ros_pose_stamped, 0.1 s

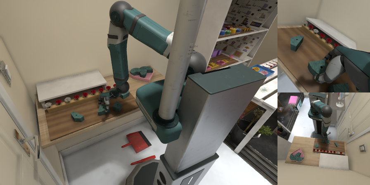R 387 300 51, -9 25 -96, 94 33 0, 34, tips 15 13 124, 16 80 125, 6 43 70. Base. Camera -331 417 734, 70 -36 -61, -41 -91 6
pose: {position: {x: 0.3874, y: 0.3000, z: 0.0509}, orientation: {x: -0.572, y: -0.810, z: -0.077, w: 0.109}}
gripper: {position: 0.0339}
thumb: {thumb_x: 0.0154, thumb_y: 0.0128, thumb_z: 0.1243}
index: {index_x: 0.0156, index_y: 0.0802, index_z: 0.1254}
middle: {middle_x: 0.0065, middle_y: 0.0432, middle_z: 0.0701}
base: {forward: 0.0000, left: 0.0000, turn_left: 0.000}

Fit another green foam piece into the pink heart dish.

pose: {position: {x: 0.3873, y: 0.2993, z: 0.0731}, orientation: {x: -0.600, y: -0.783, z: -0.101, w: 0.132}}
gripper: {position: 0.0298}
thumb: {thumb_x: 0.0163, thumb_y: 0.0156, thumb_z: 0.1243}
index: {index_x: 0.0156, index_y: 0.0772, index_z: 0.1254}
middle: {middle_x: 0.0065, middle_y: 0.0432, middle_z: 0.0708}
